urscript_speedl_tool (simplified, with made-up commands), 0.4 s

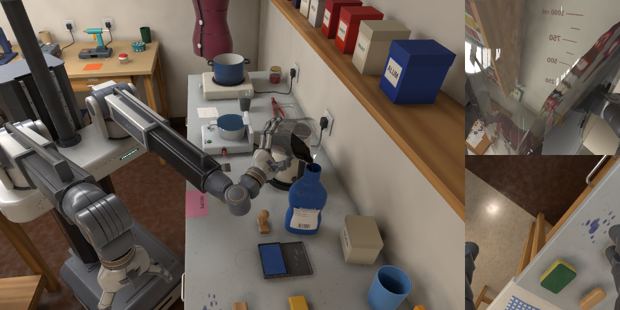R -203 623 312, 0 100 0, 70 0 72, 126, tips 0 -75 146, 12 74 147, -12 74 147. L 151 529 741, 58 -25 77, 53 84 -12, 101, tips 0 56 146, 12 -62 148, -12 -61 147. Camera 826, 0 62 78, 100 1 0

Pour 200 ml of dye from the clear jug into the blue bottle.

right: speedl(in_tool([0.000, 0.000, 0.000, 0.00, 0.00, 0.00]), a=5)
right: rq_move(0)
right: set_thumb([0.000, 0.000, 0.000])
right: set_index([0.000, 0.000, 0.000])
right: set_middle([0.000, 0.000, 0.000])
left: speedl(in_tool([0.003, -0.005, 0.001, 0.01, 0.02, 0.06]), a=5)
left: rq_move(80)
left: set_thumb([0.000, 0.000, 0.000])
left: set_index([0.000, 0.000, 0.000])
left: set_middle([0.000, 0.000, 0.000])
